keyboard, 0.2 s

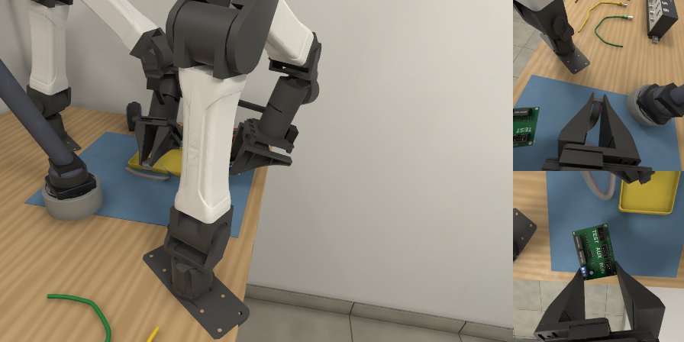R -13 365 595, -29 96 0, -11 -3 99, 54. L -172 345 545, -3 66 -75, -100 4 7, 16. Camera 450, 5 54 84, 100 -10 0

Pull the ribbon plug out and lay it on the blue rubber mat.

R> x5 L> a23 f10 s12 i7 e3 l1 x5
